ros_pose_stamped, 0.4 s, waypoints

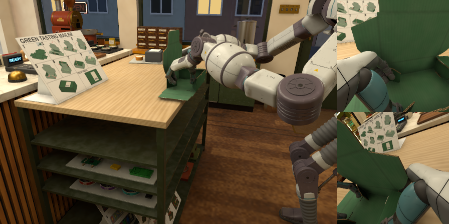R 777 -73 935, -25 80 -55, 97 19 -16, 84, tips 24 6 153, 30 110 154, 6 110 154. L 738 134 913, -2 -51 -86, -100 1 1, 65, tips 21 -16 153, 29 -101 155, 6 -101 154. Base. Camera 469 1294 1240, 26 -88 -39, -96 -29 1
right_pose: {position: {x: 0.7769, y: -0.0728, z: 0.9349}, orientation: {x: -0.590, y: -0.655, z: -0.241, w: 0.407}}
right_gripper: {position: 0.0838}
right_thumb: {thumb_x: 0.0236, thumb_y: 0.0055, thumb_z: 0.1534}
right_index: {index_x: 0.0302, index_y: 0.1097, index_z: 0.1543}
right_middle: {middle_x: 0.0059, middle_y: 0.1097, middle_z: 0.1544}
left_pose: {position: {x: 0.7383, y: 0.1337, z: 0.9133}, orientation: {x: 0.681, y: -0.684, z: 0.179, w: 0.191}}
left_gripper: {position: 0.0646}
left_thumb: {thumb_x: 0.0208, thumb_y: -0.0158, thumb_z: 0.1532}
left_index: {index_x: 0.0293, index_y: -0.1006, index_z: 0.1546}
left_middle: {middle_x: 0.0056, middle_y: -0.1010, middle_z: 0.1543}
base: {forward: 0.0000, left: 0.0000, turn_left: 0.000}

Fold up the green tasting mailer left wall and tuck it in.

right_pose: {position: {x: 0.7769, y: -0.0711, z: 0.9210}, orientation: {x: -0.585, y: -0.664, z: -0.251, w: 0.392}}
right_gripper: {position: 0.0689}
right_thumb: {thumb_x: 0.0011, thumb_y: 0.0173, thumb_z: 0.1499}
right_index: {index_x: 0.0304, index_y: 0.1096, index_z: 0.1544}
right_middle: {middle_x: 0.0063, middle_y: 0.1089, middle_z: 0.1545}
left_pose: {position: {x: 0.7397, y: 0.1025, z: 0.9124}, orientation: {x: 0.682, y: -0.683, z: 0.180, w: 0.192}}
left_gripper: {position: 0.0773}
left_thumb: {thumb_x: 0.0224, thumb_y: -0.0081, thumb_z: 0.1532}
left_index: {index_x: 0.0300, index_y: -0.1057, index_z: 0.1546}
left_middle: {middle_x: 0.0056, middle_y: -0.1063, middle_z: 0.1543}
base: {forward: -0.0001, left: 0.0000, turn_left: 0.000}
